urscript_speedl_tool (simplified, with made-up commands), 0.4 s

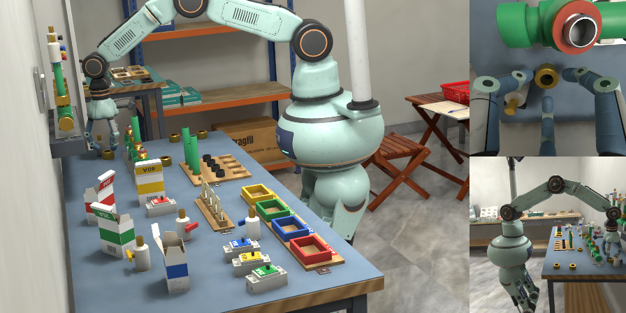R -442 529 1876, 0 100 1, -29 0 -96, 46, tips 0 -31 147, 27 15 147, -27 15 146. Base. Camera 574, -2 30 95, 100 8 0

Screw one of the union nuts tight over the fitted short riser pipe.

speedl(in_tool([-0.003, 0.002, 0.048, 0.00, 0.00, 0.00]), a=5)
rq_move(172)
set_thumb([0.000, 0.000, 0.000])
set_index([0.000, 0.000, 0.000])
set_middle([0.000, 0.000, 0.000])
set_base([0.000, 0.000, 0.000])
